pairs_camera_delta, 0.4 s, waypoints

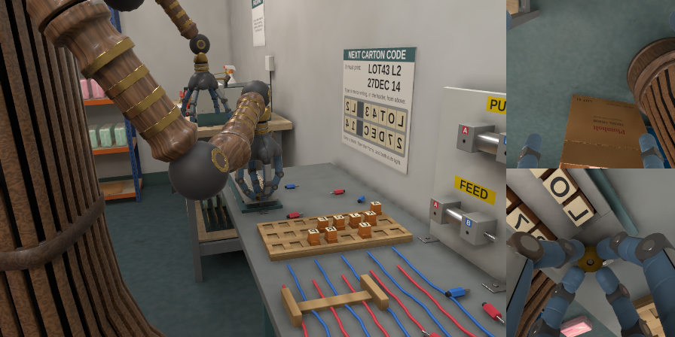R 22 70 1121, 5 96 29, 35 26 -90, 26, tips 0 -23 178, 23 -1 178, -1 23 178, -23 0 179. L -200 -227 1609, 5 95 30, 93 7 -37, 195, tips 0 110 179, 110 0 179, 0 -110 179, -110 0 179. Base. Camera 1271, -5 -95 -30

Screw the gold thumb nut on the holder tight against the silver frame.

R: position x=+0 y=-1 z=+0 rotation rx=-2.4 ry=-45.3 rz=-13.7 grip=+4 thumb thumb_x=+0 thumb_y=-1 thumb_z=+0 index index_x=+1 index_y=+0 index_z=+0 middle middle_x=+0 middle_y=+1 middle_z=+0 ring ring_x=-3 ring_y=+0 ring_z=+0 | L: position x=+0 y=+0 z=+0 | base forward=+0 left=+0 turn_left=+0.0
